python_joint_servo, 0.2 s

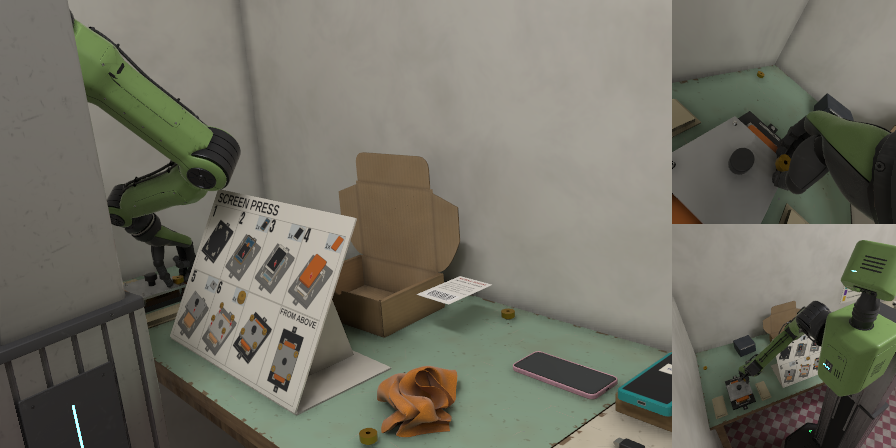R joints -28 41 106 -83 108, 258 -462 49, 0 0 -100, 1 -100 0, 23, tips 15 29 124, 24 65 125, 6 67 126, -10 40 66. Torso joints 801. Base. Camera -1016 350 528, 66 -70 -26, -74 -66 -10
arm.servo_j([-0.492, 0.711, 1.853, -1.455, 1.877])
arm.gripper.move(0.023)
arm.move_thumb(0.015, 0.029, 0.124)
arm.move_index(0.024, 0.065, 0.125)
arm.move_middle(0.006, 0.067, 0.126)
arm.move_ring(-0.010, 0.040, 0.066)
torso.move(0.801)
base.move(0.000, 0.000, 0.000)

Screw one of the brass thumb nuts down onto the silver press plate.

arm.servo_j([-0.677, 0.856, 1.879, -1.071, 1.666])
arm.gripper.move(0.015)
arm.move_thumb(0.016, 0.034, 0.124)
arm.move_index(0.024, 0.061, 0.125)
arm.move_middle(0.006, 0.063, 0.125)
arm.move_ring(-0.010, 0.040, 0.065)
